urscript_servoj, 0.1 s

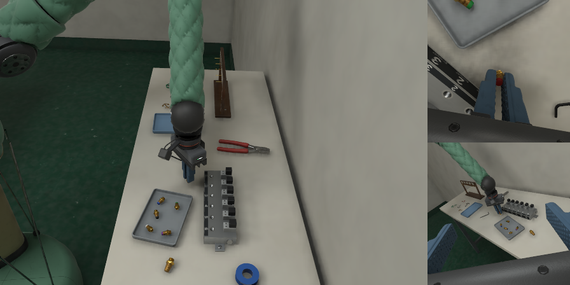R joints 47 23 -10 119 -74 82 -14, 649 -91 1227, -5 98 -19, 100 3 -9, 110. L joints -27 130 -8 128 99 -38 122, 535 484 838, 2 1 -100, -98 18 -2, 9. Torso joints 596. Camera 1085 -32 1563, -52 58 -62, 72 69 5
servoj([0.8229, 0.4035, -0.1667, 2.0727, -1.2955, 1.4368, -0.2477]) # right
rq_move(0) # right
servoj([-0.4663, 2.2760, -0.1395, 2.2425, 1.7207, -0.6581, 2.1295]) # left
rq_move(235) # left
set_torso([0.596])

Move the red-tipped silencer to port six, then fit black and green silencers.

servoj([0.8240, 0.4035, -0.1669, 2.0725, -1.2955, 1.4369, -0.2469]) # right
servoj([-0.4402, 2.2884, -0.1032, 2.2827, 1.4774, -0.6312, 2.2683]) # left
rq_move(255) # left
